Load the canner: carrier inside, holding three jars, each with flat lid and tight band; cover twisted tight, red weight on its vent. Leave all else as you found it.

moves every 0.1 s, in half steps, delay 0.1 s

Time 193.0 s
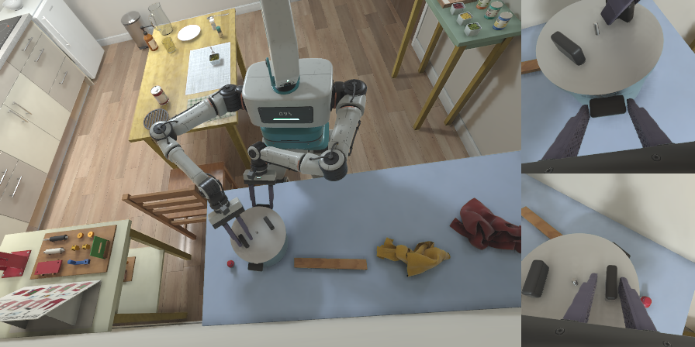C560 R439749311531579446412501452038e369684403 L453763350493582443401499511077e524693357

hold
hold
hold
hold
R500492500 L501492506
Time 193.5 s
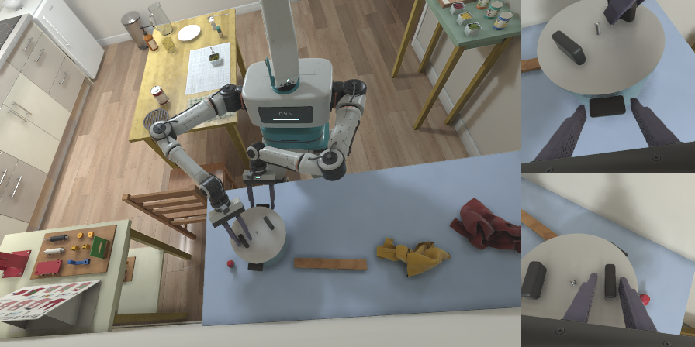C560 R438749311529578445411501454038e369684403 L453763350494582443400500509078e524693357

R498478499 L501482513
R498458492e502480501 L501468520
R498444482498500499516e508474496 L503458528
R495438458497496498500 L504454534
R491440434495494497500 L503456531
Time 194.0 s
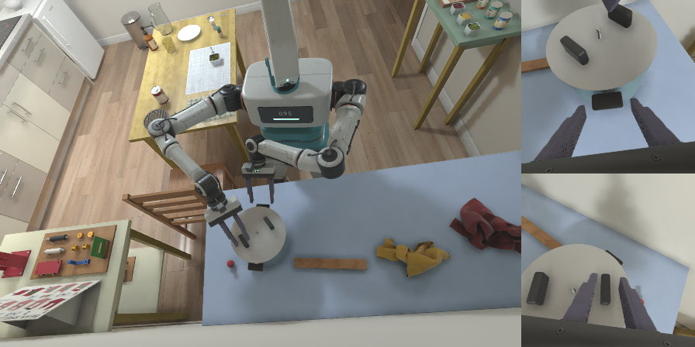C560 R437738306530578444411501454053e370680402 L454754357494582443400499510078e522689358

R489444416495494497500 L502464523e491472506
R485450408492496497500 L502478516e494472506
R473456412491494496500 L502490508
R457466418491494496500
R435482428491494496500
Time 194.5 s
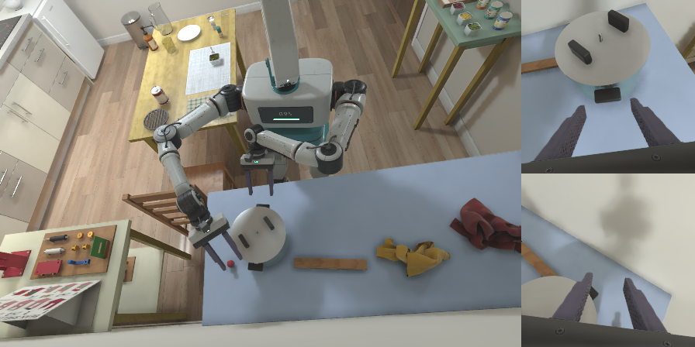C560 R431725283536573442414501448054e379681392 L454749360494582443400500510078e521684359

R423496439491494496500
R428518461491496496500
R442542482491496496500
R466568508491494496500
R485586529492494494500
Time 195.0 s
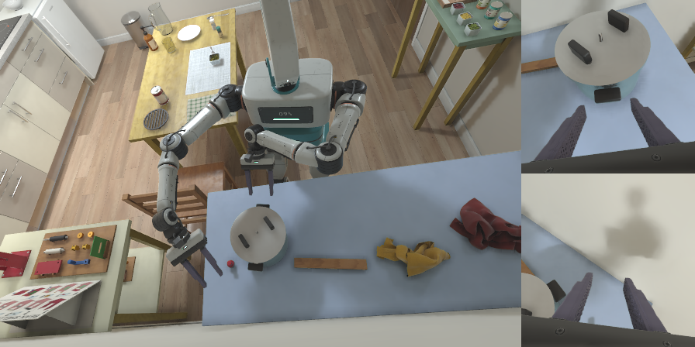C560 R415730274542567439417501444054e380689390 L454749360494582443400500509078e521684359

R496594541492494494500
R499596545493494496500
R501598544493494496500
R501598544493494496500
R500594543493494496500e485550536
